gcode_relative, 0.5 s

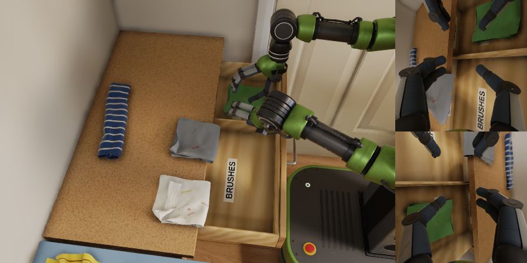R 454 -145 793, 63 37 -68, 74 0 68, 56, tips 0 -37 146, 12 36 147, -12 36 146. L 453 -53 793, 57 -52 -63, -74 1 -68, 55, tips 0 37 145, 12 -36 146, -12 -36 146. Base. Camera 464 633 1697, 10 -56 -82, -99 -14 -3

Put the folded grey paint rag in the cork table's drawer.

T1 G91 G1 X24.8 Y84.9 Z-17.7 A-0.3 B-6.1 C0.2 S56.1
T2 G91 G1 X24.0 Y86.0 Z-17.9 A-0.6 B-6.3 C-0.6 S55.6
